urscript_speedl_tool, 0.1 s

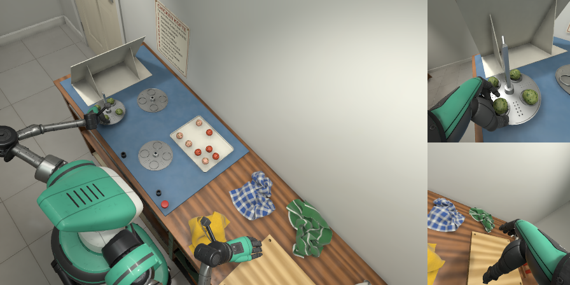R 237 1050 202, 23 97 6, 93 -24 28, 96, tips 15 -12 123, 21 106 124, 4 106 125, -13 107 122, -28 104 102. L -404 1296 885, 33 90 29, 66 0 -75, 29, tips 15 -16 125, 15 -77 126, 6 -44 74, -10 -40 65, -22 -39 59. Base. Camera 1354, 11 85 51, 99 -13 0

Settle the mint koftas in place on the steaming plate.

speedl(in_tool([0.000, 0.000, 0.000, 0.00, 0.00, 0.00]), a=5) # right
rq_move(0) # right
set_thumb([0.000, 0.000, 0.000]) # right
set_index([0.000, 0.000, 0.000]) # right
set_middle([0.000, 0.000, 0.000]) # right
set_ring([0.000, 0.000, 0.000]) # right
set_little([0.000, 0.000, 0.000]) # right
speedl(in_tool([0.045, 0.006, -0.092, -0.02, -0.04, 0.04]), a=5) # left
rq_move(177) # left
set_thumb([0.000, 0.000, 0.000]) # left
set_index([0.000, 0.000, 0.000]) # left
set_middle([0.000, 0.000, 0.000]) # left
set_ring([0.000, 0.000, 0.000]) # left
set_little([0.003, 0.000, 0.014]) # left
set_base([0.000, 0.000, 0.00])
